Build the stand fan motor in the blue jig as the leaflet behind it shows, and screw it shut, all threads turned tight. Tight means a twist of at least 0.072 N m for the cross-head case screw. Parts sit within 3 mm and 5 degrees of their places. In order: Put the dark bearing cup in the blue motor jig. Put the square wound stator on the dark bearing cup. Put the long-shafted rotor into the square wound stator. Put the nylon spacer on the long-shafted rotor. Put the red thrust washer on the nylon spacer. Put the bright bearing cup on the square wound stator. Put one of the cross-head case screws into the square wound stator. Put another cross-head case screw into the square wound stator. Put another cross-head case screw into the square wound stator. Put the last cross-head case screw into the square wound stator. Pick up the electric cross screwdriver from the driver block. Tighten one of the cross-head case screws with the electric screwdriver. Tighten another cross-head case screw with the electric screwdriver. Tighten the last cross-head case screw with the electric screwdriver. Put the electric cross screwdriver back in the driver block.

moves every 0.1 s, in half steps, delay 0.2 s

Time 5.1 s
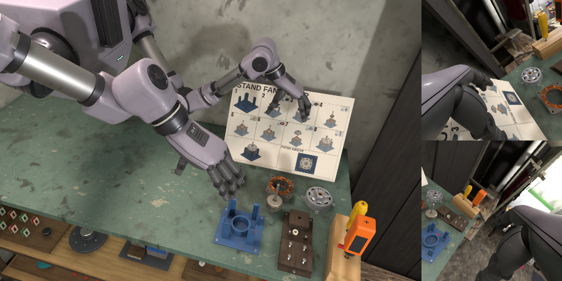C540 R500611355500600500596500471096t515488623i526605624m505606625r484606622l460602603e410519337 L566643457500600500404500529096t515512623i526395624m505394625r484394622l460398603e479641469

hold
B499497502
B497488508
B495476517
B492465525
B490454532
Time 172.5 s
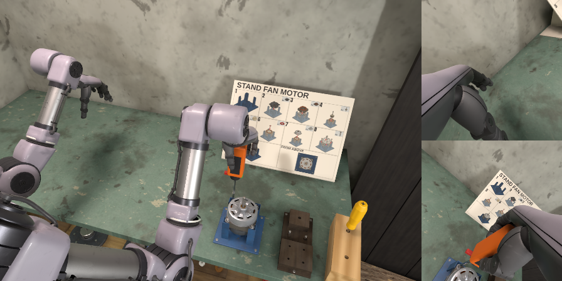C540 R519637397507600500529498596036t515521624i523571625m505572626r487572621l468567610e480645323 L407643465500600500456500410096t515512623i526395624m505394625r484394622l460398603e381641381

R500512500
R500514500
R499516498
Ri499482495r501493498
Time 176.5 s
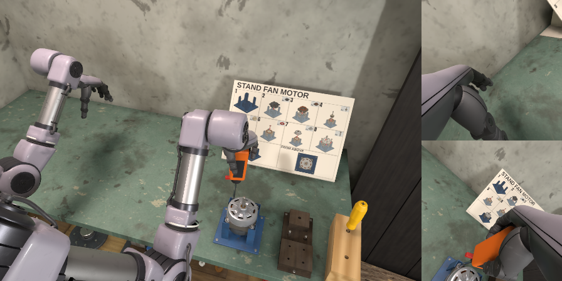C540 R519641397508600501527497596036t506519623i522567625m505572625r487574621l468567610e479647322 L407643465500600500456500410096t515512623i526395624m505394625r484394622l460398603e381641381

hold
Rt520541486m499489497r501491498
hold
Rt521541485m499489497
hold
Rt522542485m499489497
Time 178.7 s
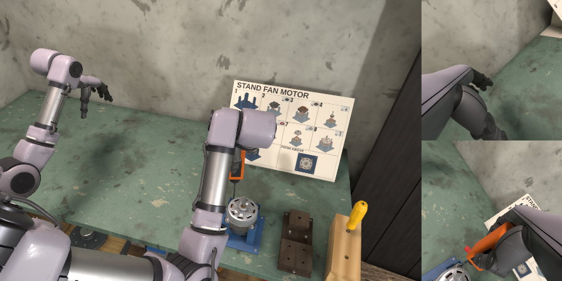C540 R519640397506600503479498598035t527522624i523573626m505570625r487566620l468567610e492639315 L407643465500600500456500410096t515512623i526395624m505394625r484394622l460398603e381641381

hold
hold
R501486502t497536487m499490497r501494498
R503474500
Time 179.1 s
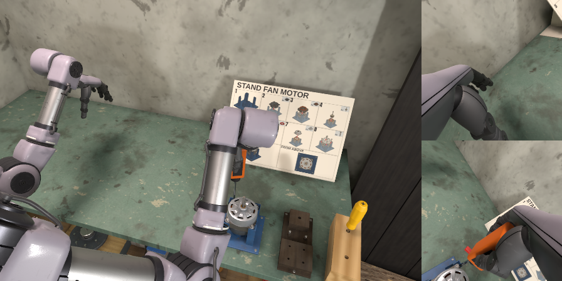C540 R519640397507600504477498597035t523522624i523573626m505571626r487568620l468567610e493639315 L407643465500600500456500410096t515512623i526395624m505394625r484394622l460398603e381641381

R513460497500510500500t497536487r501494498
R522454492500520500500
R533464490500530500500t497537486i498479494r501494498
R544480487500536500500
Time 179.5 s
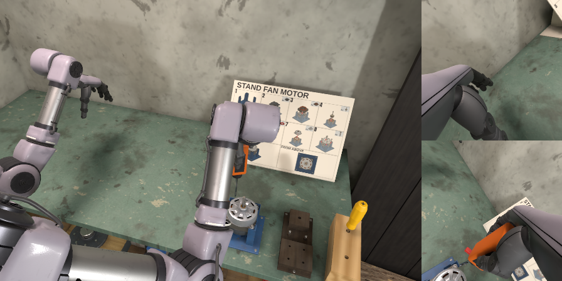C540 R521635397507600504480498598036t520521624i523572626m505572626r487569620l468567610e494637316 L407643465500600500456500410096t515512623i526395624m505394625r484394622l460398603e381641381

R548492486500538500500
R547498487500538500500
R539512488500538500500
R533526490500534500500
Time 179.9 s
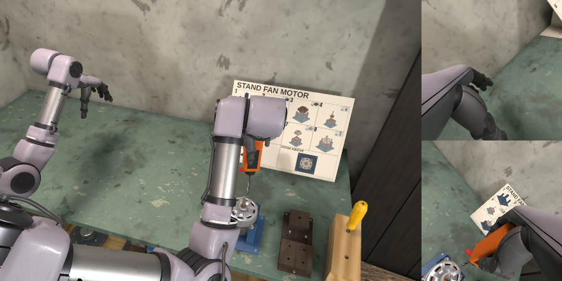C540 R530630394507600502507498600036t516521624i523572626m505572626r487571621l468567610e497634314 L407643465500600500456500410096t515512623i526395624m505394625r484394622l460398603e381641381

R519532495500522500500t502536487i498481495r502492498
R506526498499510498500
R502514499499504498500
R500506500
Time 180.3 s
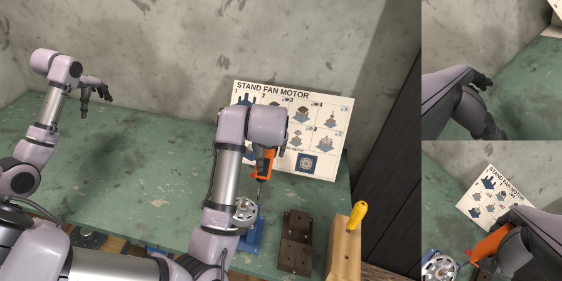C540 R536635392506600501527498596036t516521624i523572626m505573626r487571621l468567610e496636312 L407643465500600500456500410096t515512623i526395624m505394625r484394622l460398603e381641381

hold
hold
hold
hold
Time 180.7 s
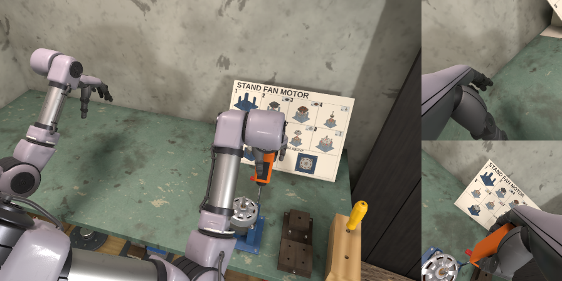C540 R536637392507600500529498596036t516521624i523572626m505573626r487571621l468567610e495637312 L407643465500600500456500410096t515512623i526395624m505394625r484394622l460398603e381641381

R499500498503500500500
R499504498504500502500
R499508498
R500512500
R500514500
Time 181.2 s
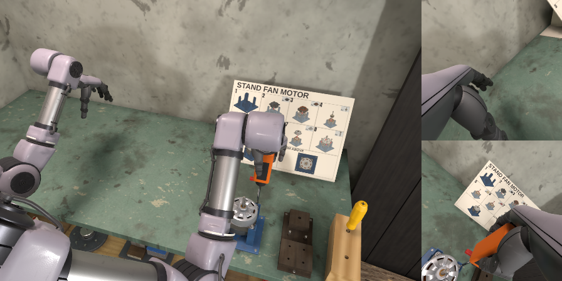C540 R536638392506600501529497596036t516521624i523572626m505573626r487571621l468567610e495638310 L407643465500600500456500410096t515512623i526395624m505394625r484394622l460398603e381641381

R500514500
R500514500
R499514498
Rt501536487m500488496r502492498
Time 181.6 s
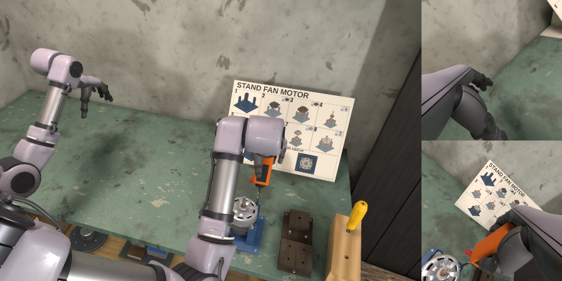C540 R536639392507600502529496596036t516521624i523572626m505573626r487572621l468567610e494638309 L408643465500600500456500410096t515512623i526395624m505394625r484394622l460398603e381641381

hold
hold
Rr502492498
Rr502492498
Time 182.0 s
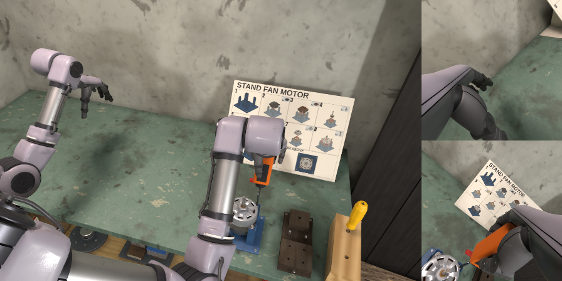C540 R536640392507600502529496596036t515521624i523571626m505573626r487572621l468567610e494638309 L408643465500600500456500410096t515512623i526395624m505394625r484394622l460398603e381641381

R499514498r502492498
Rr502492498
Rr502492498
R497514497r502492498
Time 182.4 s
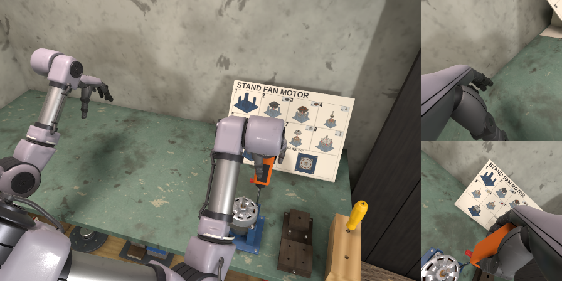C540 R536640392507600502529496596036t514521624i523571626m505573626r487572621l468567610e494638309 L408643465500600500456500410096t515512623i526395624m505394625r484394622l460398603e381641381

Rt504536487r502492498
Rr502492498
Rr502492498
Rr502492498
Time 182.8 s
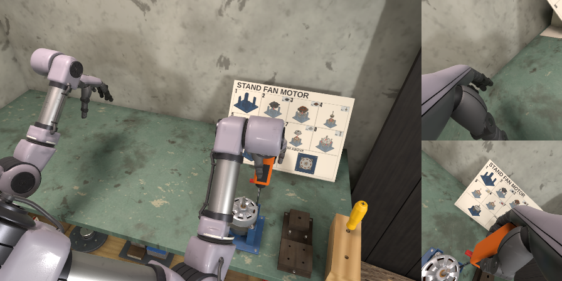C540 R536640392507600502529496596036t514521624i523571626m505573626r487573621l468567610e494639309 L408643465500600500456500410096t515512623i526395624m505394625r484394622l460398603e381641381

Rr502492498
R500514497r502492498
Rr502492498
R497514497r502492498
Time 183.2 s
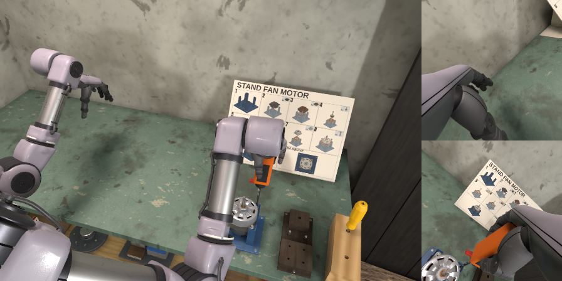C540 R536640392507600502529496596036t514521624i523571626m505573626r487573621l468567610e494639309 L408643465500600500456500410096t515512623i526395624m505394625r484394622l460398603e381641381

Rt504536487r502492498
Rr502492498
Rr502492498
R499514498t504536487r502492498
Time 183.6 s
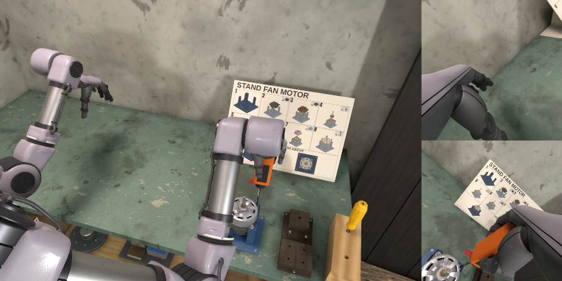C540 R536640392507600502529496596036t514521624i523571626m505573626r487573621l468567610e494639309 L408643465500600500456500410096t515512623i526395624m505394625r484394622l460398603e381641381

Rr502492498
Rr502492498
R497514497r502492498
Rt504536487r502492498
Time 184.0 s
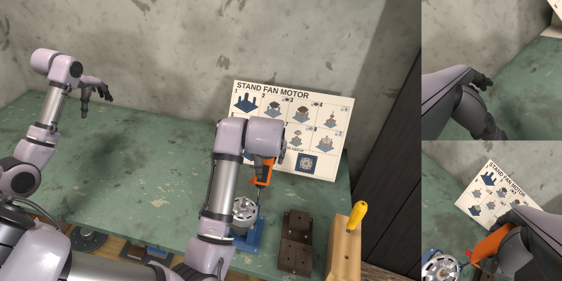C540 R536640392507600502529496596036t514521624i523571626m505573626r487572621l468567610e494639309 L408643465500600500456500410096t515512623i526395624m505394625r484394622l460398603e381641381

Rr502492498
Rr502492498
R500514497r502492498
Rr502492498
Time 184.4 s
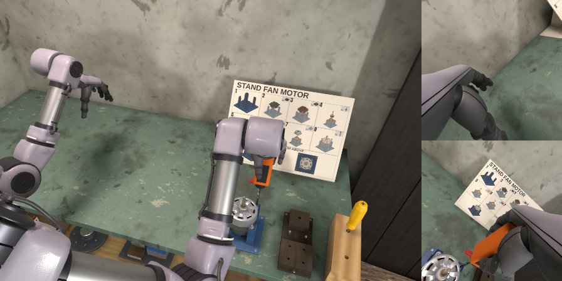C540 R536640392507600502529496596036t515521624i523571626m505573626r487572621l468567610e494639309 L408643465500600500456500410096t515512623i526395624m505394625r484394622l460398603e381641381

Rr502492498
Rr502492498
Rm499488496r502492498
Rr502492498
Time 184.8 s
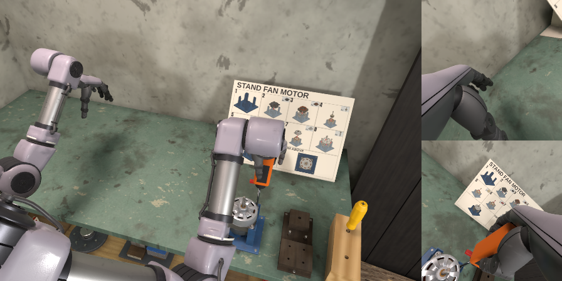C540 R536641392507600502529496596036t515521624i523571626m505573626r487572620l468567610e494639309 L408643465500600500456500410096t515512623i526395624m505394625r484394622l460398603e381641381

Rt505536487r502492498
R499512498r502492498
Rt506537487m499488496r502492498
Ri498483495m499488496r502492498
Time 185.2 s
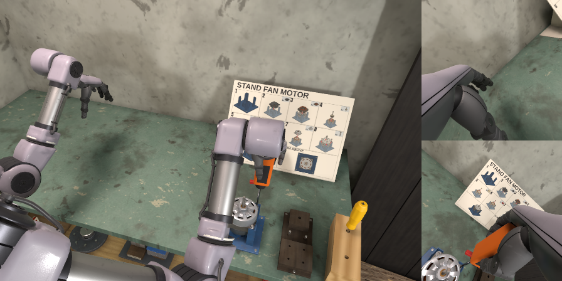C540 R536641392507600502529496596036t514521624i523571626m505573626r487573621l468567610e494639309 L408643465500600500456500410096t515512623i526395624m505394625r484394622l460398603e381641381

Rt509538487i499485495m499488496r502491498
R499512498t512539487i499486496m499488496r502491498
Rt515540487i499488497m499489497r502491498
Rt517541486i499490498m499489497r502491498
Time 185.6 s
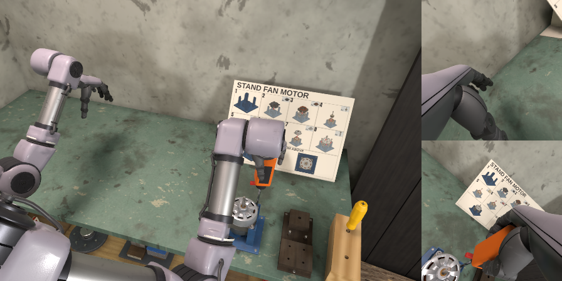C540 R536641392507600502528496596036t508519624i522567625m505572625r487574621l468567610e494639309 L408643465500600500456500410096t515512623i526395624m505394625r484394622l460398603e381641381

Rt518541486m499489497r502491498
R499510498500504503500
R499506498500498503500
R500504500500490500500t519541486i499488497m499489497r502491498
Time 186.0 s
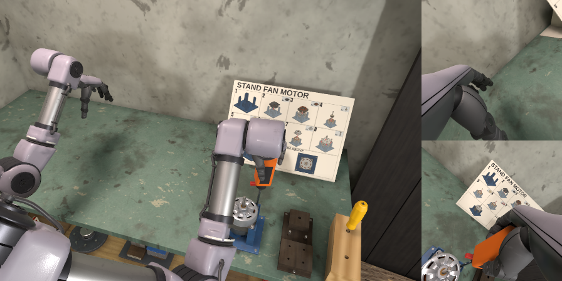C540 R536641392507600502527496596036t508519624i522567625m505572625r487574621l468567610e494639309 L408643465500600500456500410096t515512623i526395624m505394625r484394622l460398603e381641381

R500500500500482500500
R500498500500476503500
R501498502501472502500i498485495m499488496r502492498
R501498502500472500500
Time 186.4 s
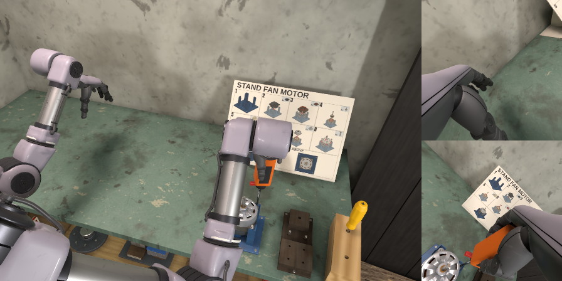C540 R536640391506600502511497599037t515520625i523570626m505572626r487572620l468567610e498635307 L408643465500600500456500410096t515512623i526395624m505394625r484394622l460398603e381641381

R501496502500474500500t509539485i498482494m499488496r502493498
R501494502503476500500t506538486m499489497r501493498
R501494502503480500500t503537486i498479494m499489496r501494498
R503492503502482499500
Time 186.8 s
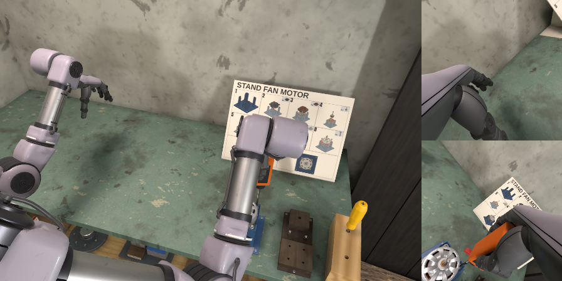C540 R536640391505600503492497600036t522521624i523572626m505572626r487569620l468567610e500633307 L407643465500600500456500410096t515512623i526395624m505394625r484394622l460398603e381641381

R503492503502484499500t499536487m499489497r501495499
R503496500500488500500
Rt497536487m499490497r501495499
hold
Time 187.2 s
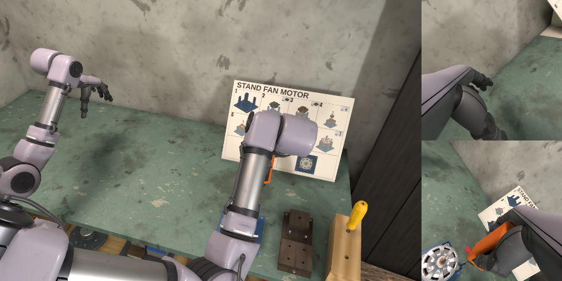C540 R536640392505600505478497598035t523522624i523572626m505571626r487568620l468567610e502630307 L407643465500600500456500410096t515512623i526395624m505394625r484394622l460398603e381641381

R500498500
Rt497536486m499489496r502494498
R500496500
R500488500
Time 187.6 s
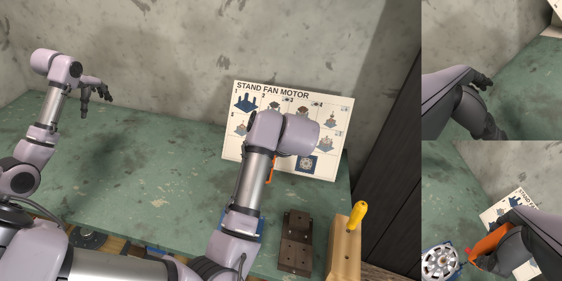C540 R537640392505600504477497597035t521521624i523572626m505572626r487569620l468567610e502630308 L407643465500600500456500410096t515512623i526395624m505394625r484394622l460398603e381641381

R503478497i498480494m499489496r502493498
R518476490500502500500m499489496r502493498
R534480479500506500500t500537486m499489496r502493498
R556490461500514500500i498481495r502493498
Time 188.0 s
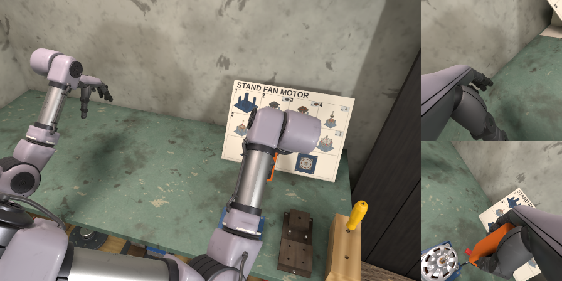C540 R538636391504600504478497597036t518521624i523571626m505572626r487570620l468567610e504628308 L407643465500600500456500410096t515512623i526395624m505394625r484394622l460398603e381641381

R572498449500520500500t500537487r502493498
R581504445500526500500t500537487m499488496r502493498
R584506442502530499500m499488496r502492498
R586506441502534499500m499488496r502492498
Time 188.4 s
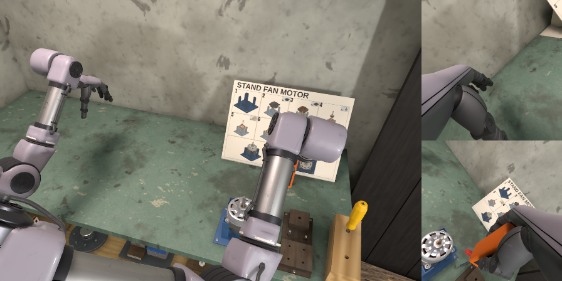C540 R550636383505600504489497599036t516521624i523571626m505572626r487571620l468567610e508623300 L407643465500600500456500410096t515512623i526395624m505394625r484394622l460398603e381641381

R588504439500536500500m499488496r502492498
R586504441500536500500m499488496r502492498
R586504441500534497500m499488496r502492498
R581506445500530497500m499488496r502492498
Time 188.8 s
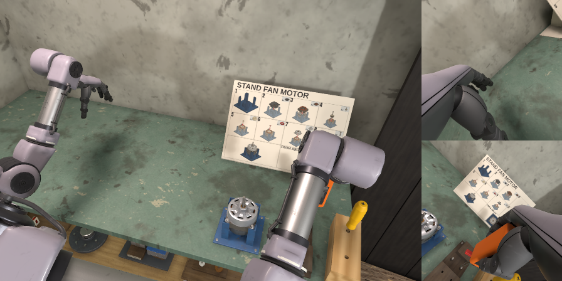C540 R568637370505600503514496599036t515521624i523571626m505572626r487571621l468567610e512616289 L407643465500600500456500410096t515512623i526395624m505394625r484394622l460398603e381641381

R577504448499528498500m499488496r502492498
R566502455499522498500m499488496r502492498
R553504463500514500500m499488496r502492498
R533512477500508500500m499488496r502492498
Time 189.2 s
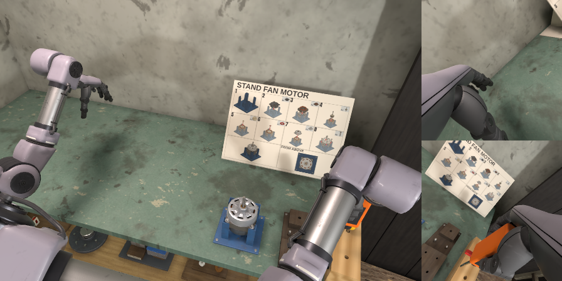C540 R587639357506600501536496593036t515520624i523571626m505572626r487571621l468567610e514610285 L407643465500600500456500410096t515512623i526395624m505394625r484394622l460398603e381641381

R512516493m499488496r502492498
R502512499m499488496r502492498
Rm499488496r502492498
Rm499488496r502492498
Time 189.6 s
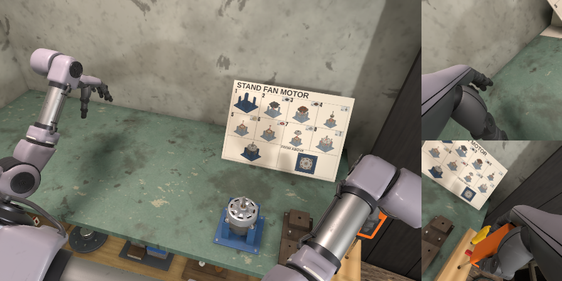C540 R591641354505600501540497592036t515520624i523571626m505572626r487571621l468567610e514610287 L407643465500600500456500410096t515512623i526395624m505394625r484394622l460398603e381641381

Rm499488496r502492498
R501500502499502498500m499488496r502492498
R500506503499504498500m499488496r502492498
R500512503500506497500m499488496r502492498
R498518501500506500500m499488496r502492498
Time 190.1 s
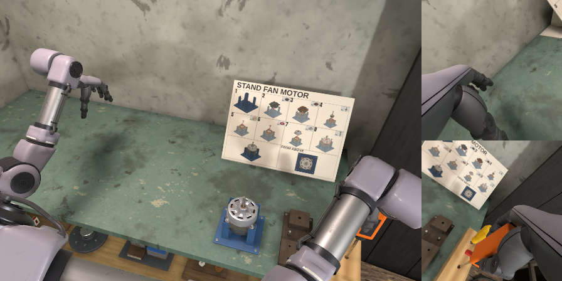C540 R591642354506600501540497591036t515520624i523571626m505572626r487571621l468567610e514611287 L407643465500600500456500410096t515512623i526395624m505394625r484394622l460398603e381641381

R500524500m499488496r502492498
R501534502m499489496r502492498
R500546500m499489496r502492498
R500550500m499488496r502492498
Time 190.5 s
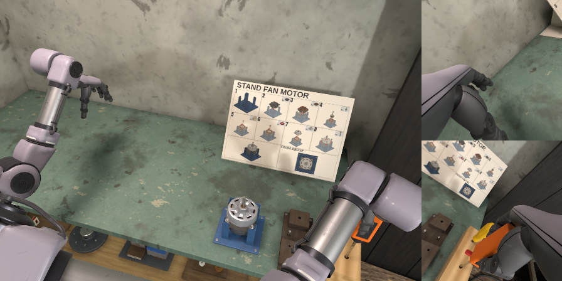C540 R591647354506600501544497590036t515520624i523571626m505572626r487571621l468567610e513614287 L407643465500600500456500410096t515512623i526395624m505394625r484394622l460398603e381641381

R502548499t503537486m499488496r502492498
R501536502m499488496r502492498
R500522500m499488496r502492498
R500508500m499488496r502492498
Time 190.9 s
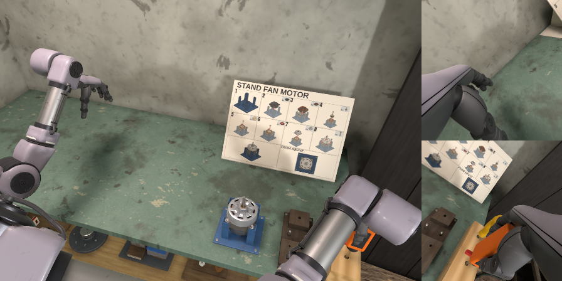C540 R591656354506600501543497590036t515521624i523571626m505572626r487571621l468567610e511617288 L407643465500600500456500410096t515512623i526395624m505394625r484394622l460398603e381641381

Rm499488496r502492498
Rm499488496r502492498
Rm499488497r502492498
R501500502t502529492i499486497m499491498r502494498
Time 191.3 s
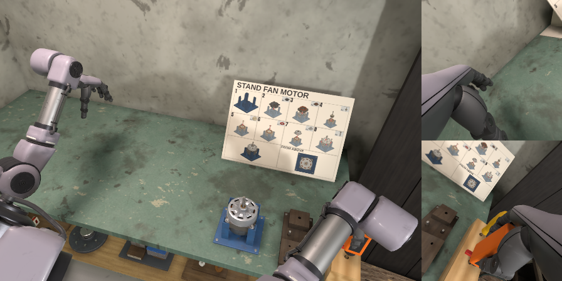C540 R591660354506600501543497590036t515521624i523571626m505572626r487571621l468567610e511618288 L407643465500600500456500410096t515512623i526395624m505394625r484394622l460398603e381641381

Rt500510498i500495499m500497499r501498499
R500498500t500499500i500501500m500500499r500501500
Rm500501500l500501500
Rt500500499i500501500m500501500r500501500l500502500
Rt500500499i500501500m500501500r500501500
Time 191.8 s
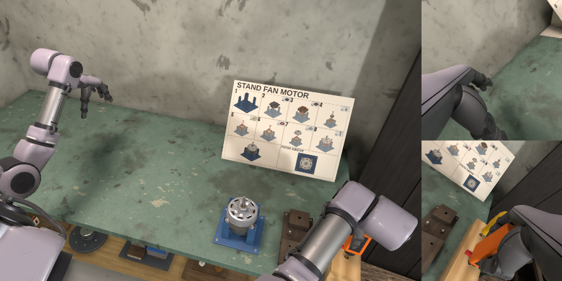C540 R591660354506600501543497590038t515519624i523572626m505573626r487572620l468567610e511618288 L407643465500600500456500410096t515512623i526395624m505394625r484394622l460398603e381641381

Rt500498500i500503500m500503500r500503500l499504500
Rt500494500i501506499m500506499r499507500l498508500
Rt500493500i501507499m500508499r499510501l498512500
R500500500t500496500m500505500r499507501
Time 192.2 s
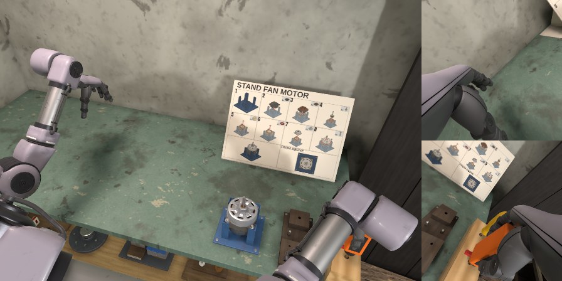C540 R591659354506600501543497590044t515517624i523574626m505576626r487575621l467570610e511618288 L407643465500600500456500410096t515512623i526395624m505394625r484394622l460398603e381641381

Rt500499500i500502500m500501500r500502501
Rt500501500
Rr500498500
Rt500501500
hold
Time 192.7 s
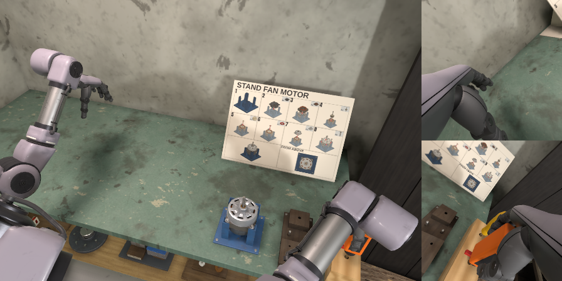C540 R591659354506600501543497590053t515513624i524580625m505581625r486581622l465581610e511618288 L407643465500600500456500410096t515512623i526395624m505394625r484394622l460398603e381641381

hold
R500488500
R500474500
R502456499
R500440500
R493420504
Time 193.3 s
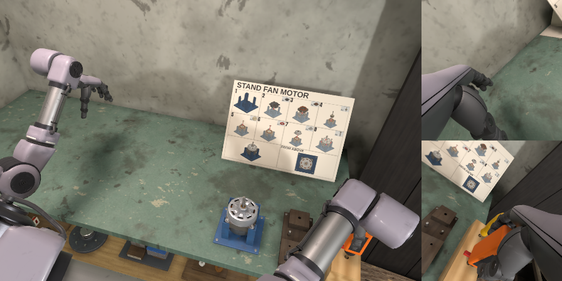C540 R591657354506600501543497590053t515513624i524580625m505581625r486581622l465581610e511617288 L407643465500600500456500410096t515512623i526395624m505394625r484394622l460398603e381641381

R484408509
R464414520
R445432531500500500500
R437460534
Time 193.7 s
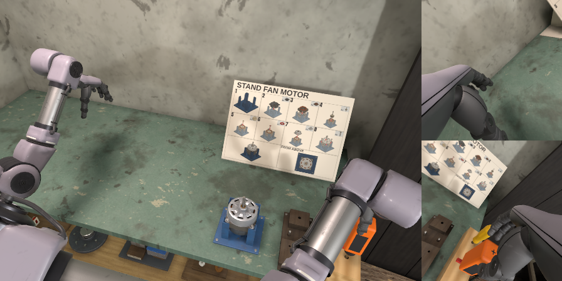C540 R589641355507600501543497590053t515513624i523580625m505581625r486581622l465581610e514611285 L407643465500600500456500410096t515512623i526395624m505394625r484394622l460398603e381641381

R442482531
R455494525
R472498516
hold
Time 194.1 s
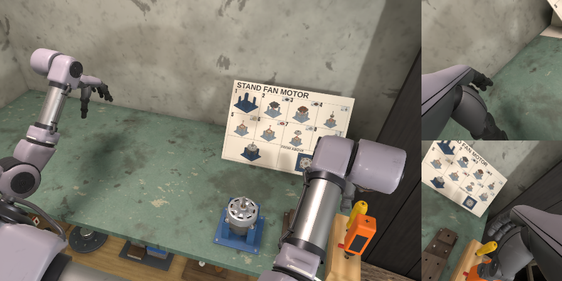C540 R577631362507600500544496590053t515513624i524580625m505581625r486581622l465581610e514609281 L407643465500600500456500410096t515512623i526395624m505394625r484394622l460398603e381641381

R496500501
hold
hold
hold
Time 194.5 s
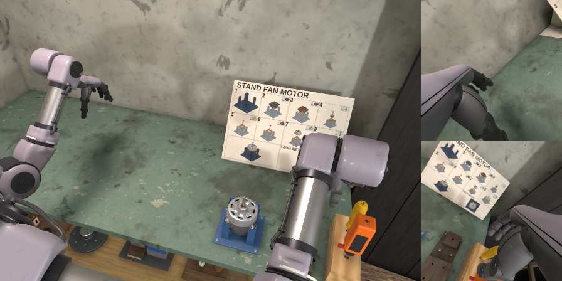C540 R574631364507600501543497590053t515513624i524580625m505581625r486581622l465581610e514610280 L407643465500600500456500410096t515512623i526395624m505394625r484394622l460398603e381641381

hold
hold
hold
hold
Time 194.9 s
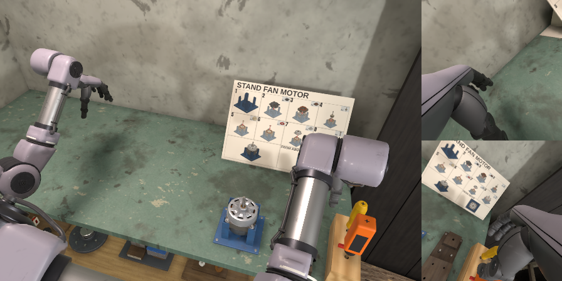C540 R574631364507600501543497590053t515513624i524580625m505581625r486581622l465581610e514610280 L407643465500600500456500410096t515512623i526395624m505394625r484394622l460398603e381641381

hold
hold
hold
hold
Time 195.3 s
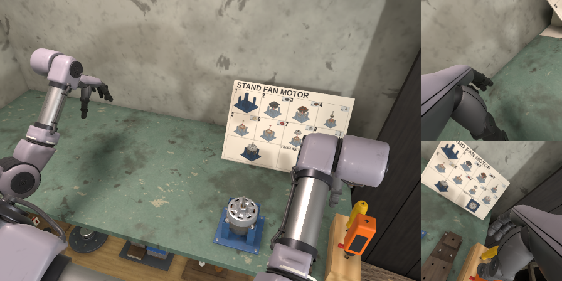C540 R574631364507600501543497590053t515513624i523580625m505581625r486581622l465581610e514610280 L407643465500600500456500410096t515512623i526395624m505394625r484394622l460398603e381641381

done
